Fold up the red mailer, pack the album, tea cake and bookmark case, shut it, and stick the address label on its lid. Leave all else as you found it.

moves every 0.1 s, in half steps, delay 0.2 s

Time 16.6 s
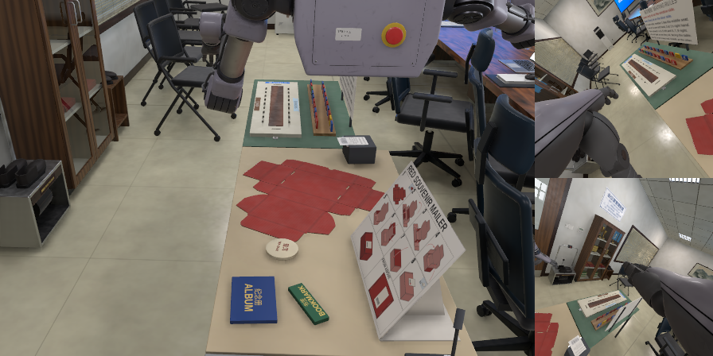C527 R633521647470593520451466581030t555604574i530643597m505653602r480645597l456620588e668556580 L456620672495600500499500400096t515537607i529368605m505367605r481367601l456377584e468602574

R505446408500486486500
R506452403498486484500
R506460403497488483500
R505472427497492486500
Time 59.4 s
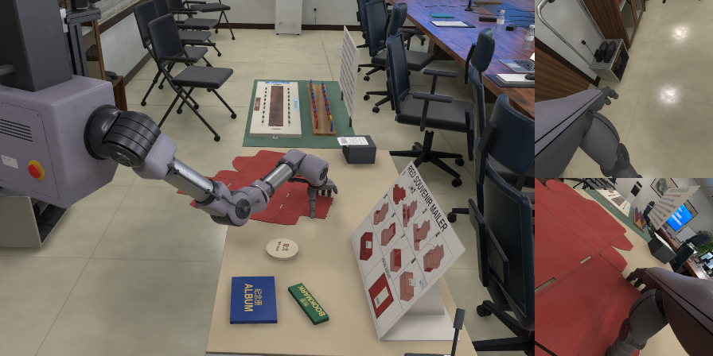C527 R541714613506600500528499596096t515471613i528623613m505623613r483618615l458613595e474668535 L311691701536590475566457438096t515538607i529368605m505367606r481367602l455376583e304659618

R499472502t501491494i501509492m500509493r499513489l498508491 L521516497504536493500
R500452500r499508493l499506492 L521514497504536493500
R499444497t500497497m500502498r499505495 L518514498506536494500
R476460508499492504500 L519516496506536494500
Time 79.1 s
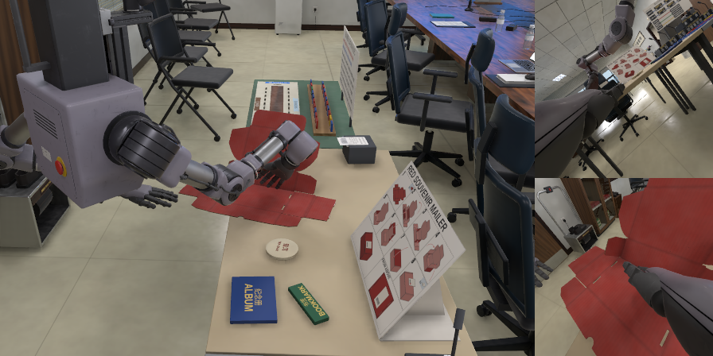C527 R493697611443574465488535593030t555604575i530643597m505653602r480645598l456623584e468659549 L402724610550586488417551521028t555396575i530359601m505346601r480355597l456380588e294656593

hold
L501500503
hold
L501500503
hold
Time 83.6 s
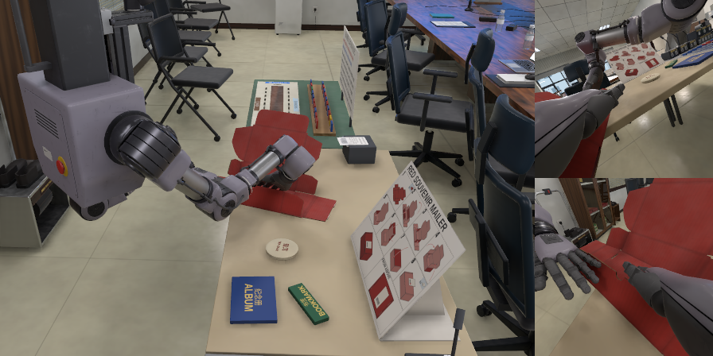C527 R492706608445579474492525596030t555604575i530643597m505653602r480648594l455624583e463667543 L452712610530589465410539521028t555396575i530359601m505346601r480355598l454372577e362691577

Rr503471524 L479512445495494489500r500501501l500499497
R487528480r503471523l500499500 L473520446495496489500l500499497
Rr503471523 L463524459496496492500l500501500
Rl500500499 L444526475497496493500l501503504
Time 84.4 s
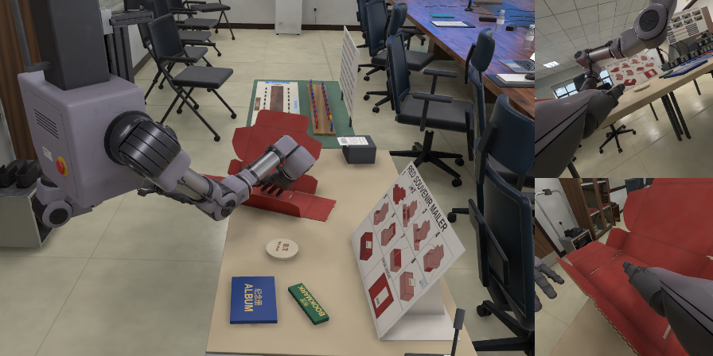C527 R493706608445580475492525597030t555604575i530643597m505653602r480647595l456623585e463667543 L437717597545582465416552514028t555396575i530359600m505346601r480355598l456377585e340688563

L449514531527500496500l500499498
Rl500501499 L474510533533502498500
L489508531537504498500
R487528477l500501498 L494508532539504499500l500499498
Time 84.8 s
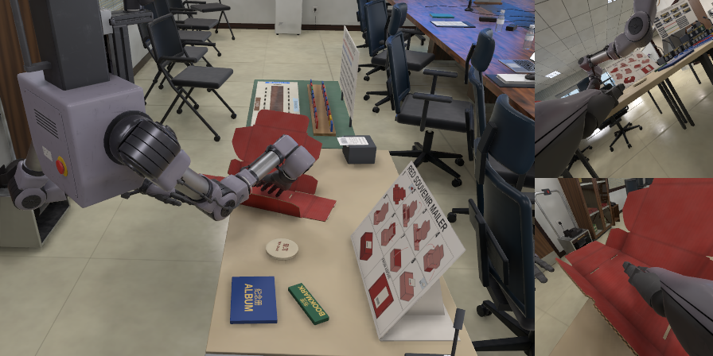C527 R493706609445580475492525597030t555604575i530643597m505653602r480646596l456622586e463667543 L424720605548585478418552522028t555396575i530359600m505346601r480355598l456377585e319680574

Rl500500499 L492508531537502498500l500499499
Rl500500499 L494506532537502498500l500498497
Rl500501498 L492506533537502498500l500499498
Rl500501497 L496506536537502498500l500498498
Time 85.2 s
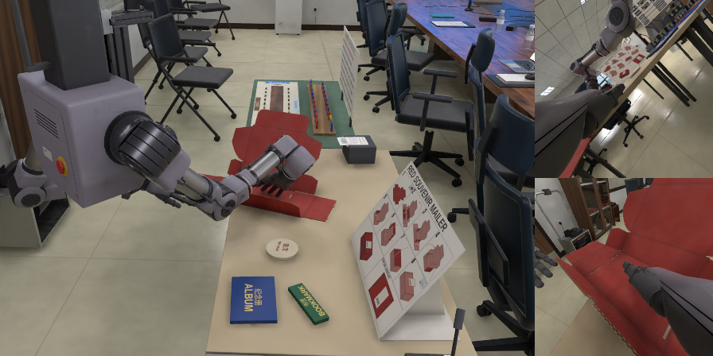C527 R493706608445580475492525597030t555604575i530643597m505653602r480646596l456621587e463667543 L424721614549587500419546537028t555396575i530359600m505346601r480355598l456379587e317680576

Rl500501497 L503502540534502496500
Rl500502496 L510498543528500494500
Rl499503495 L514494548524500492500l500500499
Rl499503494 L515494546523500491500
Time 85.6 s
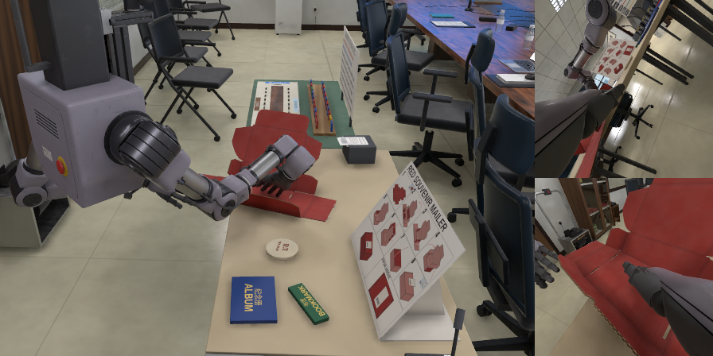C527 R493706608445580475492525597030t555604575i530643597m505653602r480646595l456621587e463667543 L425721624552583521421537549028t555396575i530359600m505346601r480355598l456378586e318680577

Rl499504493 L517490547520500492500l500500499
Rl499503494 L516488544517498492500
Rl500502497 L519482541516498494500l500498496
Rl500500499 L522478536512500496500
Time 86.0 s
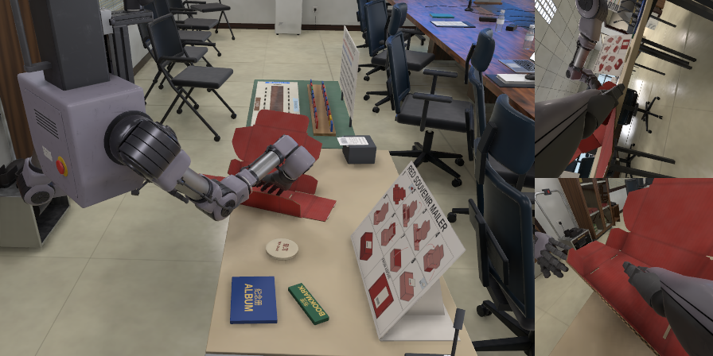C527 R493706608445580475492525597030t555604575i530643597m505653602r480646595l455624584e463667543 L429719636557575533423533555028t555396575i530359600m505346601r480355598l456380588e321681583

L531480530507500497500
Rl500501499 L537486524504498498500l500498497
Rl500501499 L545496515503498499500
L552500508500500500500m500501501
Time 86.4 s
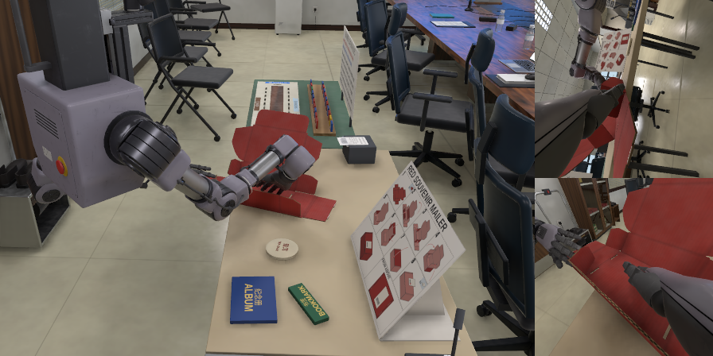C527 R493706608445580475492525597030t555604575i530643597m505653602r480646596l456622585e463667543 L436714644559570539425531558028t555396575i530359600m505346601r480355598l456380588e327683588

Rl500501499 L555502496499502502500
L553502485499504502500
L553502477499504502500
L551502476500506500500
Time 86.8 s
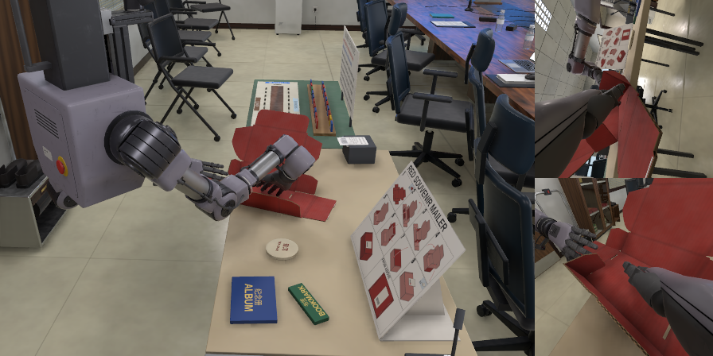C527 R493706608445580475492525597030t555604575i530643597m505653602r480646596l455624584e463667543 L447713647560570539425531559028t555396575i530359600m505347602r480355598l456380588e341687587

L553502477500506500500
L551502476499506502500i500497496
L544504474499504502500i501496495
L533506471500504500500i500497496
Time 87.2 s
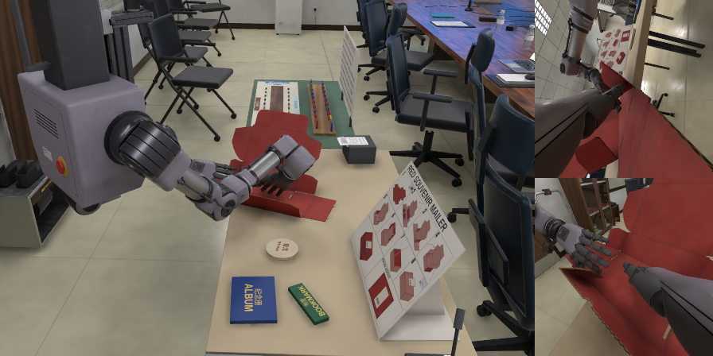C527 R493706608445580475492525597030t555604575i530643597m505653602r480646596l455624583e463667543 L459713643562570537428531562027t555396575i530359600m505347602r480355598l456380588e356690584

L524510470500506500500
L521508471t501500499i500499498
L511508479i500498497
L498506489t503501499
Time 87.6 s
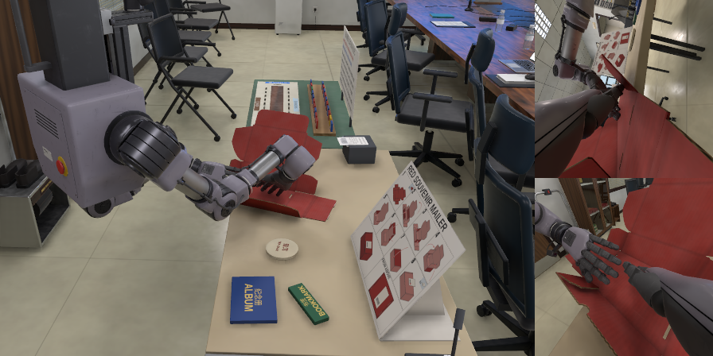C527 R493706608445580475492525597030t555604575i530643597m505653602r480646596l455624583e463667543 L467713639563570534430531565027t554396575i530359600m505347602r480355598l456380588e366691580

Rt501500500 L475498510499496502500
L451492528499492502500t503501500
L427494531499492502500
Rt501500500 L411498526496494502500
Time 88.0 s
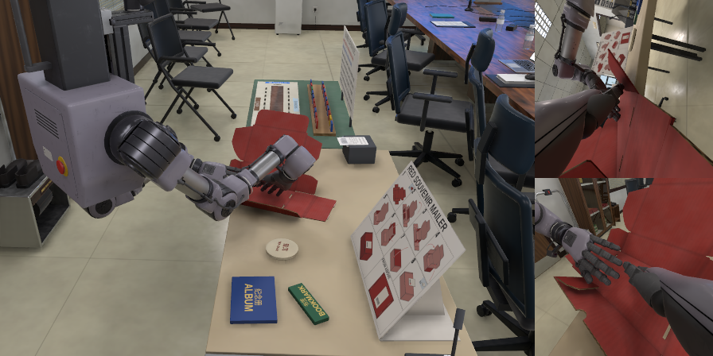C527 R493706608445580475492525597030t555604575i530643597m505653602r480646596l455624583e463667543 L466713640562570535429531563027t555396574i530359600m505347602r480355598l456380588e367691580

L406502522494494501500t502501501i500498497
Rt499500500 L404502523494494501500t500500501i500497496
Rt497501500 L406504520493494503500i500497497
L406504512492496504500
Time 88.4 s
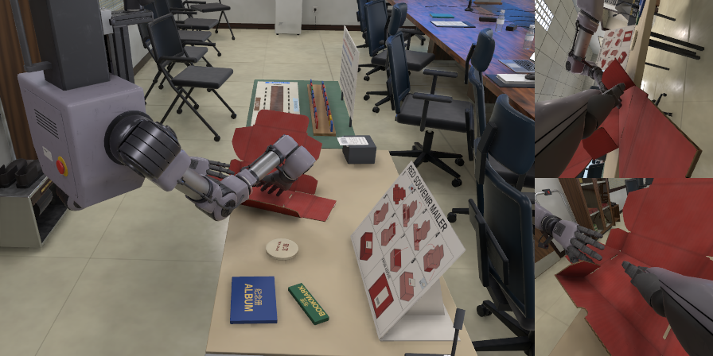C527 R493706608445580475492525597030t557603574i530643597m505653602r480646596l455624583e463667543 L449712647560572536426532559028t557397574i530360601m505347602r480355598l456380588e348689588

Rt499501500 L414512482483496503500i500497496
Rt501500500 L421520448473498504500i500498497
L431524426468498505500i500499499
Rt501500500 L433526420465498506500i500501500
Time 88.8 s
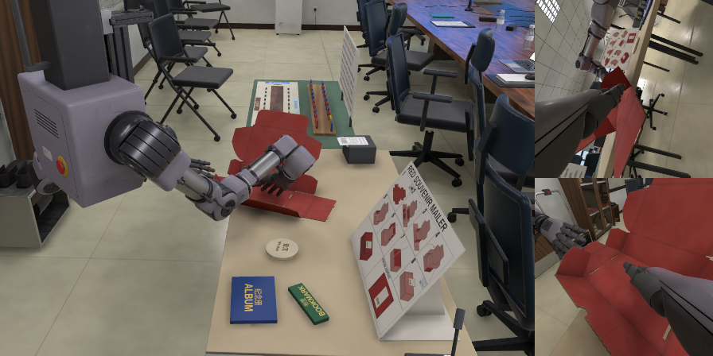C527 R492706608445580475492525597029t555604574i530643597m505653602r480646596l455624583e463667542 L431713647557576531423536553029t556396575i530357597m505347602r480355598l456380588e325679596

Rt502499500 L437526418463498505500i500501501
L437526418463498505500
L433526416463498505500
Rt499501500 L432526417462498504500
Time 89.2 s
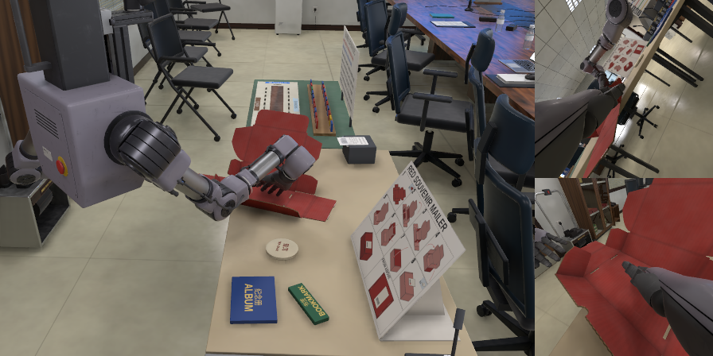C527 R493706608445580475492525597030t557603574i530643597m505653602r480646596l455624583e463667543 L418718631554583512421545541029t556396575i530357597m505347602r480355598l456380588e309670595

L434526418462500504500
L438524423466500504500
Rt499500500 L460516448479500503500
hold
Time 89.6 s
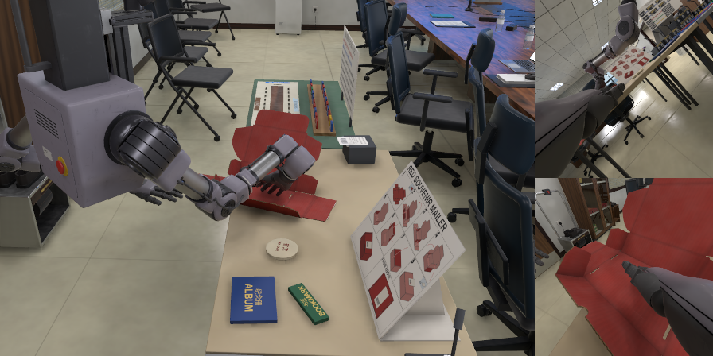C527 R493706608445580475492525597030t557604574i530643597m505653602r480646596l455624583e463667543 L405723615551585491419552527029t556396575i530356597m505347602r480355598l456380588e298659595

L496502492
hold
Rt498501500 L497506498
Rt501500500 L504526519496504495500
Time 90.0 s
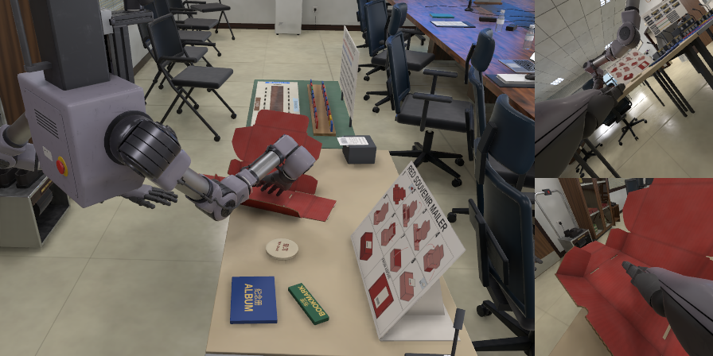C527 R493706608445580475492525597030t556604574i530643597m505653602r480646596l455624583e463667543 L402724611551585486419553524029t556396575i530356597m505347602r480355598l456380588e295656594

Rt501500500 L514548540495510489500
L521568545494508484500
L522574536494506484500
Rt501500500 L522556543496504488500
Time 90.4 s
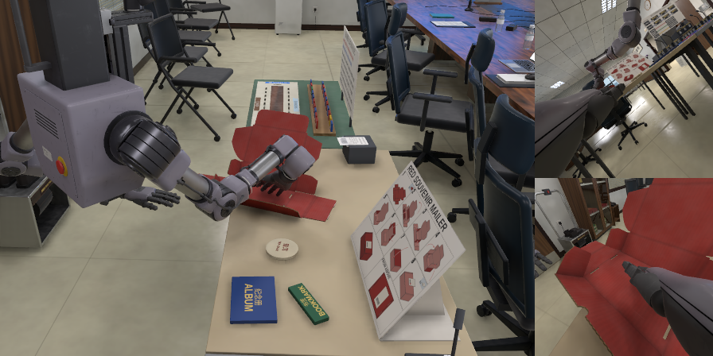C527 R493706608445580475492525597030t557604574i530643597m505653602r480646596l455624583e463667543 L405731617555582482423558526029t556396575i530356597m505347602r480355598l456380588e301663594

L524530561497502493500
Rt499500500 L526512577498502499500
Rt497501500 L528506578
Rt496501500 L528504578501502503500
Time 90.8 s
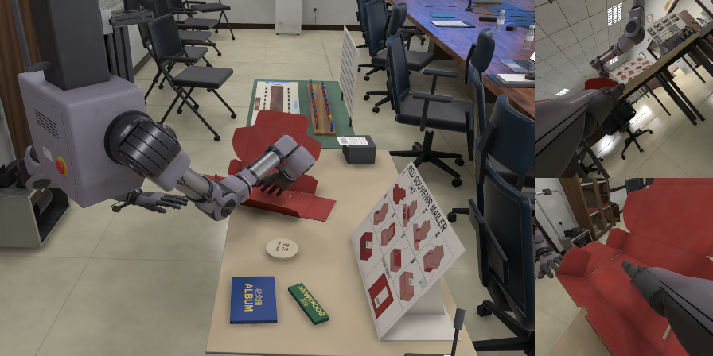C527 R493706608445580475492525597030t558603574i530643597m505653602r480646596l455624583e463667543 L411740629561576478429565526029t556396575i530356597m505347602r480355598l456380588e318676597

Rt499501500 L528502578
L522494572501502503500
L517484561501502503500
L506466538
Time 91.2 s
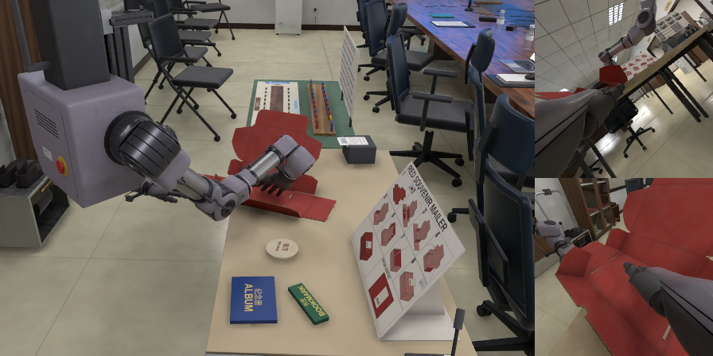C527 R493706608445580475492525597029t555604574i530643597m505653602r480646596l455624583e463667543 L418740646560576477429565527029t556396575i530356597m505347602r480355598l456380588e333678608

L494448513501500506500
L491436496503500507500
L494432491503500509500m500499499
L502434489503500509500
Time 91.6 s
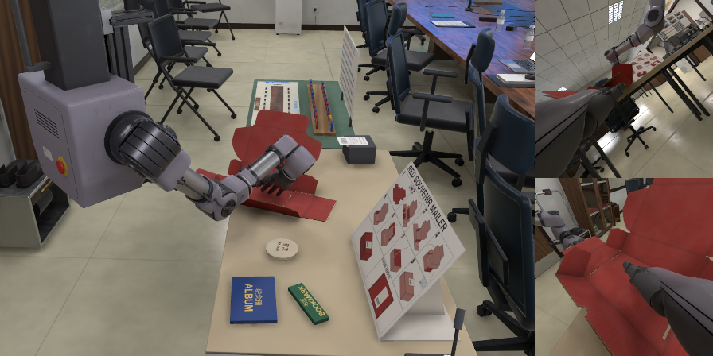C527 R493706608445580475492525597029t556604574i530643597m505653602r480646596l455624583e463667543 L420731654558578477427562529029t556396575i530356597m505348603r480355598l456380588e336676614

L506436487503500509500
L512436486503500509500m500497497
L517438485503500509500m500496496
L525440483504500512500
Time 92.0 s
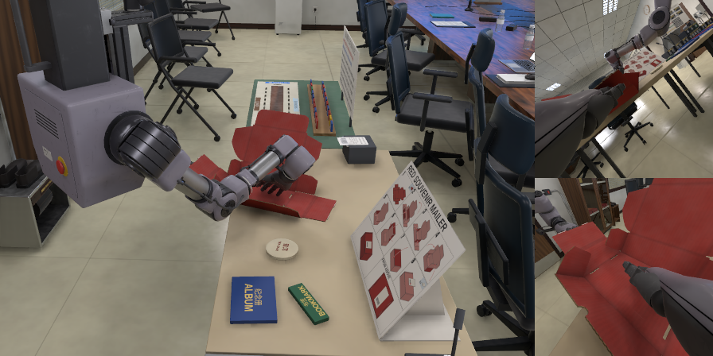C527 R493706608445580475492525597029t556604574i530643597m505653602r480646596l455624583e463667543 L421717654552583480423556531028t556396575i530356597m505349604r480355598l456380588e326671615

L530444479505500515500m500497496
L536448478506500516500
L543450475508500517500m500497496
L546458473507500519500m500498498
